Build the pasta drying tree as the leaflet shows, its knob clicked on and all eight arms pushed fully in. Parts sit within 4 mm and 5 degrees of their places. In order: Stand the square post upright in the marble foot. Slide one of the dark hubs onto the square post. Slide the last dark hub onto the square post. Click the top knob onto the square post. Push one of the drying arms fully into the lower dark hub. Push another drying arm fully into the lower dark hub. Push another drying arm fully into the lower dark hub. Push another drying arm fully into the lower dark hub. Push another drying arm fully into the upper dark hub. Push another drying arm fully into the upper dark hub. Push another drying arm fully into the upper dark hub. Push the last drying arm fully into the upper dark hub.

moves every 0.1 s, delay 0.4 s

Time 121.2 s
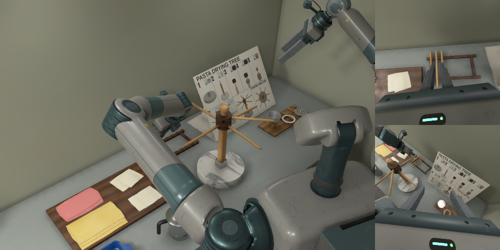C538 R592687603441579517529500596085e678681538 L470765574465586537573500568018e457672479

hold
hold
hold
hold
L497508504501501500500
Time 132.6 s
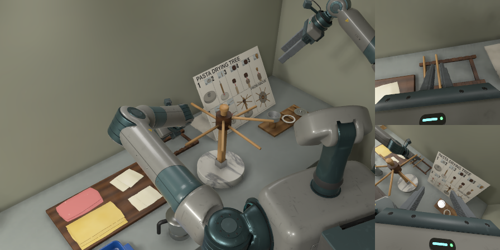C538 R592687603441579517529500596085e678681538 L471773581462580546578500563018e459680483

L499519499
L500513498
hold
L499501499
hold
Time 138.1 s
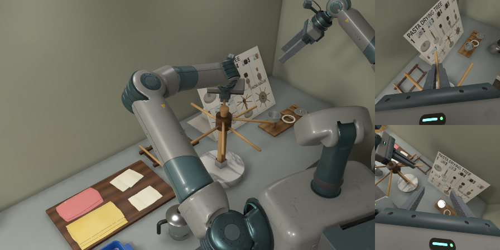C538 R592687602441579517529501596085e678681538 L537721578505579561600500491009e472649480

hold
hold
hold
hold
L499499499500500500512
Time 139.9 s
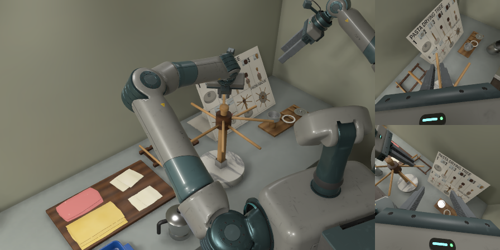C538 R592687603441579517529501596085e678681538 L536715578505580559600500492018e472647479

L436529489500485500500e474512487
L438536491500484500500e477516491
L441542493500484500500e480521496
L443545495500484500500
L445548496499484500500
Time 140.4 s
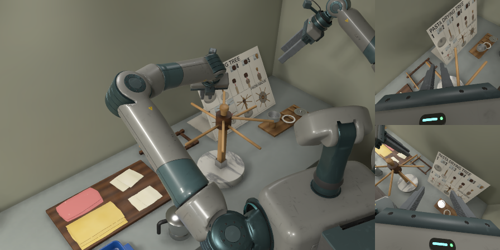C538 R592687602441579517529500596085e678681538 L516715572495580560600500508018e463645471

L447549497500484500500
L449551498500484500500e490530507
L451553499500484500500
L453554500500484501500
L455554501500484501500
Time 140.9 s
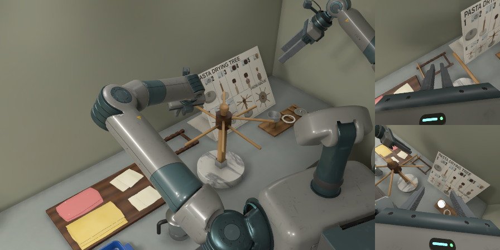C538 R592687603441579517529500596085e678681538 L492734570482581556595500531018e454653468

L457554502500485501500e498536512
L461551502501487500500
L469543502501489500500e498536509
L478532501501492500500e496537506
L487518500e497525503
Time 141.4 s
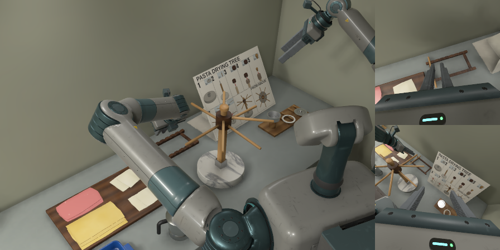C538 R592687602441579517529500596085e678681538 L471757571469581550585500552018e450666471

Le499514502
hold
hold
hold
hold
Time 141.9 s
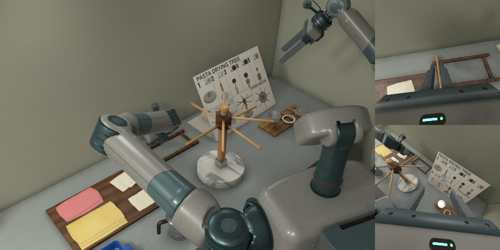C538 R592687603441579517529500596085e678681538 L460773572463581546578500563018e448681473

hold
L497508504500499500500
L494517508
L494525508
L495526505
L498523502500500500500
L499519500
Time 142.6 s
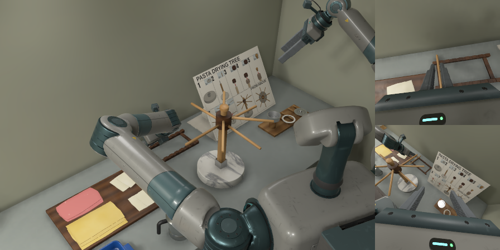C538 R592687602441579517529500596085e678681538 L460774573462580546577500563018e449683474

L500512499
hold
hold
hold
L499499499500500500482
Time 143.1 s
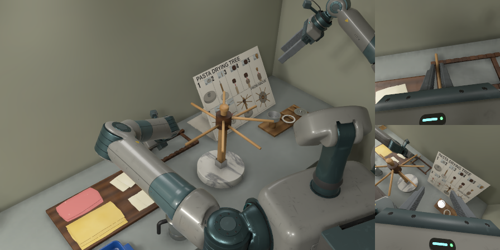C538 R592687602441579517529500596085e678681538 L458784575462581545577500564018e450690477

hold
hold
hold
hold
hold
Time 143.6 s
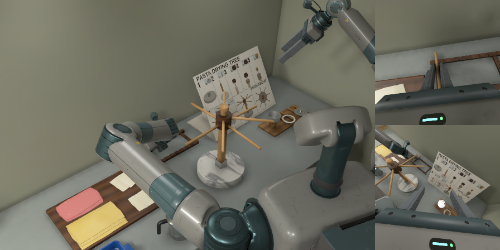C538 R592687602441579517529500596085e678681538 L458785575462581545577500564009e450690477

L500488498
L501475498500499500500
L505460495501494499500e502477499
L510453492502489499500e506471501
L519447487503483498500
L527444483504480498500
L533443479504478498500
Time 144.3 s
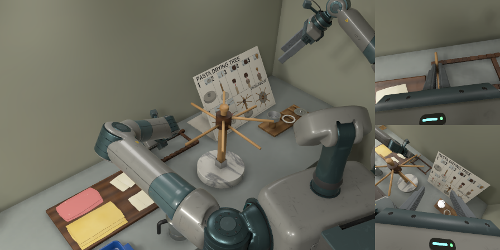C538 R592687603441579517529500596085e678681538 L458779575462581545576500565009e449686476

L536444477504478498500e522467510
L538444475504478498500e526466511
L539445475504478498500
L540446474503477498500
L539447474503477498500
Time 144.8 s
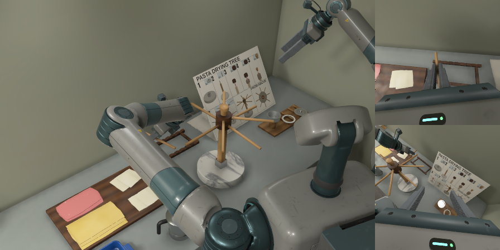C538 R592687603441579517529500596085e678681538 L468758569454579539558494581009e453675477

L538447475503478498500
L536450476504480498500
L530458481503483498500e527476506
L522469485502487498500
L512481491501492499500
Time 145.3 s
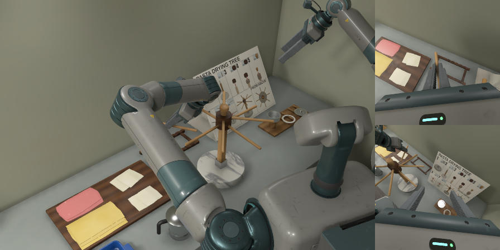C538 R592687603441579517529501596085e678681538 L486733558445579526526487596009e466658481

hold
hold
hold
hold
hold
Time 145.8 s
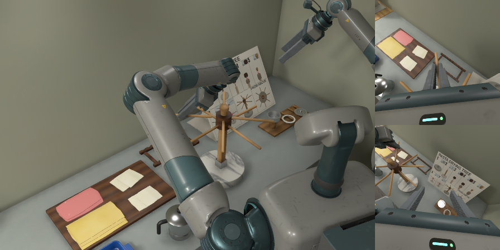C538 R592687602441579517529500596085e678681538 L495721553442579519509483598009e473651482

hold
L504499498
L509499497500501500500
L512499497
L512499497
L512499497
L512498497500500501500
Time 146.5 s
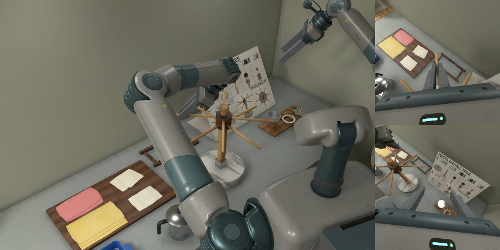C538 R592687602441579517529500596085e678681538 L495720552442579519508483598009e473650482

L513498497
L513497497501500502500
L512498497
L510498497
L504499498
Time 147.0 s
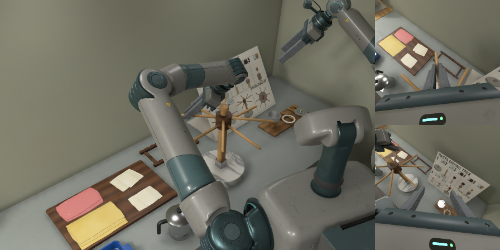C538 R592687603441579517529500596085e678681538 L501720552441579519509483598009e478650484

L498501498500499498500
L495502499
L493503499500500497500
hold
hold
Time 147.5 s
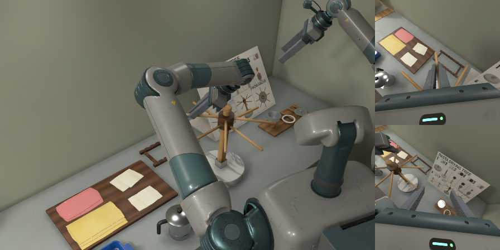C538 R592687602441579517529500596085e678681538 L505720551440578520510483598009e480649485

L499500498500500500500
hold
hold
L499499499500500500512
hold
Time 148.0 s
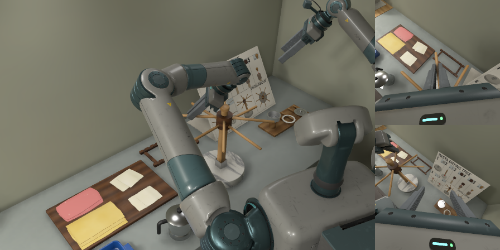C538 R592687602441579517529500596085e678681538 L503721551443580519509482598009e478650484

hold
hold
hold
hold
L502489497
L505479496500500500540
